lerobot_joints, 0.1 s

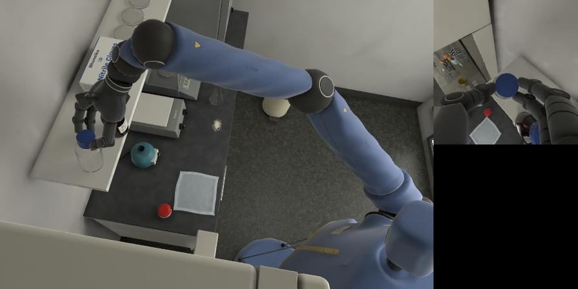R joints 122 -14 -80 43 -75 35 167, 782 474 1578, 3 61 -79, 100 -4 1, 34, tips 0 -29 176, 15 31 178, -15 24 176. Torso joints 784. Camera 339 452 2285, 30 -31 -90, -59 -81 8
{"j1.pos": 122.3, "j2.pos": -14.5, "j3.pos": -79.8, "j4.pos": 43.2, "j5.pos": -75.1, "j6.pos": 34.5, "j7.pos": 166.7, "grip.pos": 22, "thumb_x.pos": 0.0, "thumb_y.pos": -28.9, "thumb_z.pos": 175.9, "index_x.pos": 15.2, "index_y.pos": 31.5, "index_z.pos": 178.3, "middle_x.pos": -15.2, "middle_y.pos": 24.0, "middle_z.pos": 176.2, "t1.pos": 784.0}

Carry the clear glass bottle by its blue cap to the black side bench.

{"j1.pos": 122.3, "j2.pos": -14.2, "j3.pos": -79.5, "j4.pos": 43.7, "j5.pos": -75.1, "j6.pos": 34.3, "j7.pos": 167.0, "grip.pos": 13, "thumb_x.pos": 0.0, "thumb_y.pos": -5.7, "thumb_z.pos": 167.1, "index_x.pos": 15.2, "index_y.pos": 8.4, "index_z.pos": 171.3, "middle_x.pos": -15.2, "middle_y.pos": 13.0, "middle_z.pos": 173.2, "t1.pos": 784.2}
